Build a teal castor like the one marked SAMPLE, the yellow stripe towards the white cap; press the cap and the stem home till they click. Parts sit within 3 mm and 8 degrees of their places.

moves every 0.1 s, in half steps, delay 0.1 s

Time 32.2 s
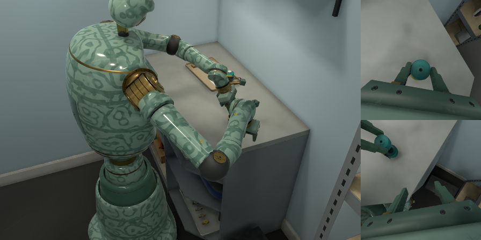C539 R566729513518591538590500457069e526680427 L563739560540590484462500408049e492680622

L498512500
hold
hold
hold
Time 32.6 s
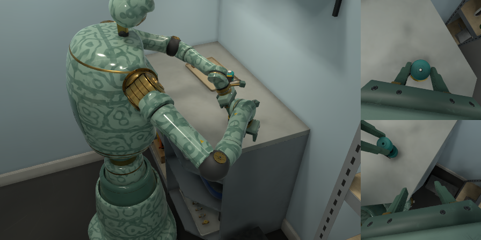C539 R566729513518591538590500457069e526680427 L563741560540590484462500408049e492681621

hold
hold
L500508500
L498518500
L498518500
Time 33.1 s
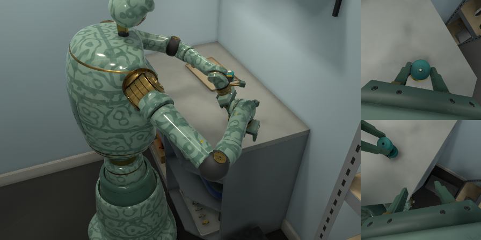C539 R566729513518591538590500457069e526680427 L563742560540590484462500408049e492682621

L500512500500500500512
L500506500
hold
hold
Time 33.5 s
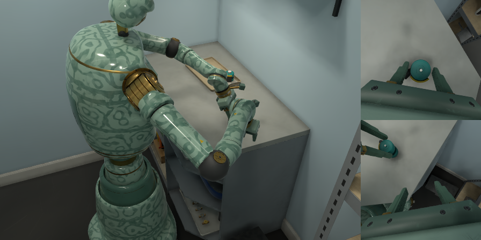C539 R566729513518591538590500457069e526680427 L563744560540590484462500408061e492683620

hold
hold
L498486500
L498474504
L495468520500498500500
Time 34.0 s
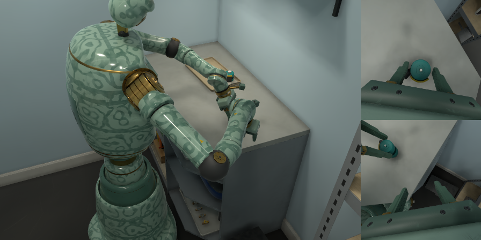C539 R566729513518591538590500457069e526680427 L563742560540590484462500408061e492681622

L488468541500494500494
L482478573500488500500
L475488599500482500494
L472494614500478500500
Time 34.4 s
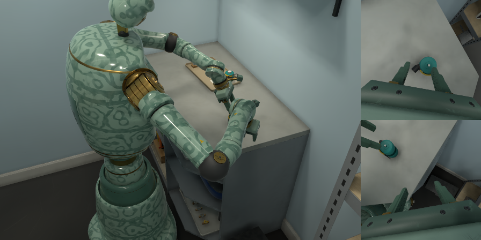C539 R566729513518591538590500457069e526680427 L560737572541590486468500405049e486678634

L470496620500478500496
L470498622500480500500
L470500622500480500494
L468500622500478500500
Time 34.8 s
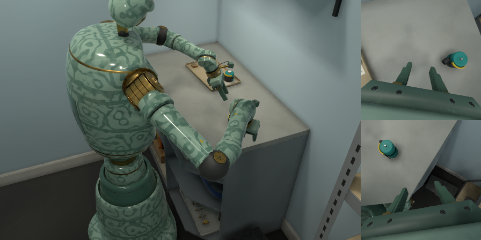C539 R566729513518591538590500457069e526680427 L553736599543590493484500401039e471677649

L470498622500478498495
L470500622500480500500
L468502622500480500496
L468502622502478500500
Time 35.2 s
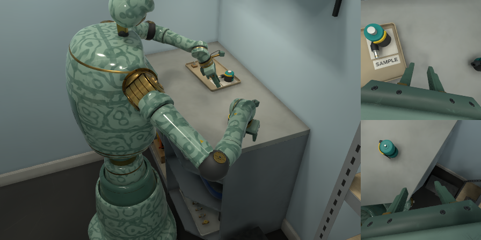C539 R566729513518591538590500457069e526680427 L546736626544590500501500400030e456674658

L468500622502478500500
L468500622500480500500
L470500622500480498500
L470502622500480498500
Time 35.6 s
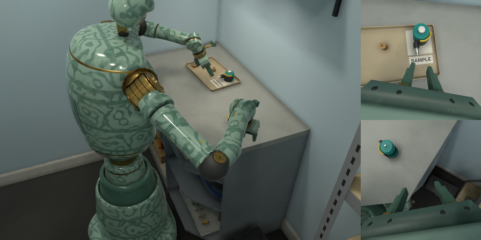C539 R566729513518591538590500457069e526680427 L539737653544590507517500401030e444672663

L468504620500480500500
L468502620502480500500e478486507
L468502620502478500500
L471502606500480498500
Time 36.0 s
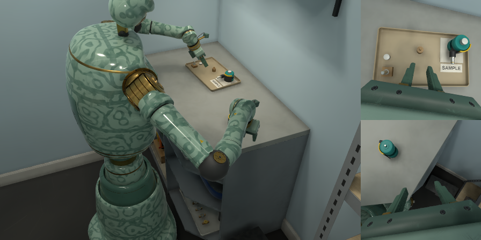C539 R566729513518591538590500457069e526680427 L532738680542589514532500405030e439670664

L476504587500484500500
L483502563502488500500
L490498541502492500500
L493498520
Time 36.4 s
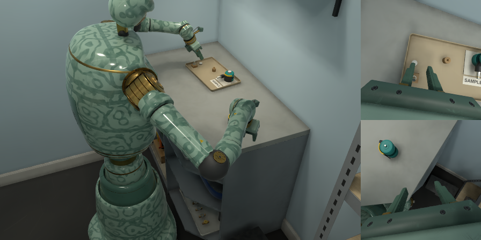C539 R566729513518591538590500457069e526680427 L528738698541589519542500409030e440670664

hold
hold
hold
L504518502
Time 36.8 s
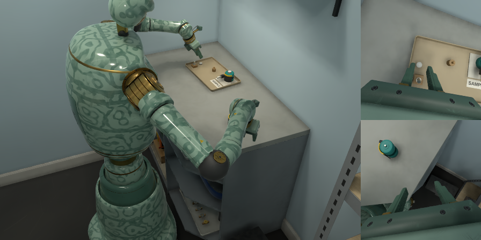C539 R566729513518591538590500457069e526680427 L527738699541589520543500410030e440670664

L510536505
L512542507
L508540508500498498500
L504534504
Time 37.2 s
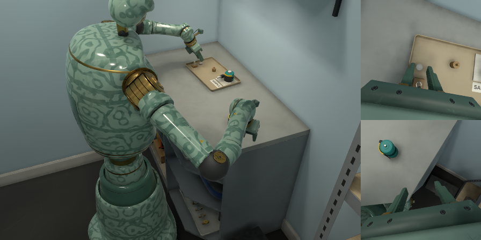C539 R566729513518591538590500457069e526680427 L529746701541589519543500410030e445674662

L502526500
L500512500
L500502500
hold
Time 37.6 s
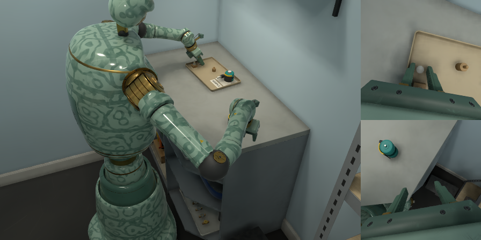C539 R566729513518591538590500457069e526680427 L530751701541589520544500410030e446676661

L500498500500500500470
hold
hold
hold
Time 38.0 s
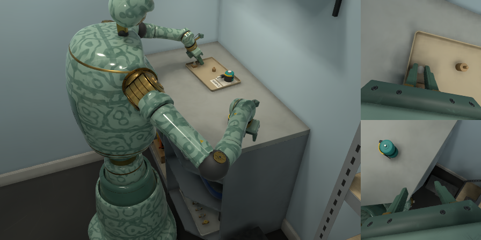C539 R566729513518591538590500457069e526680427 L530751701541589520544500410017e446676660

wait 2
L498488500
L500476496
L503464482500502500500
L506460464500504500500
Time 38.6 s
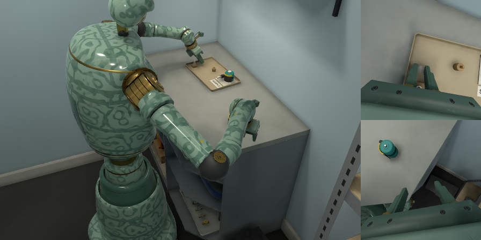C539 R566729513518591538590500457069e526680427 L530746699541589520543500410017e444674662

L512468431500512502500
L521478403500520500500
L524484385498522500500
L524488379498522500500
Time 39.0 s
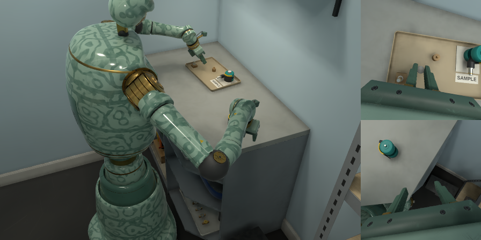C539 R566729513518591538590500457069e526680427 L535740680543589515532500405017e442672663

L526488377500522500500
L526490375500522500500e526500495
L526492377498522500500
L526492377498522500500
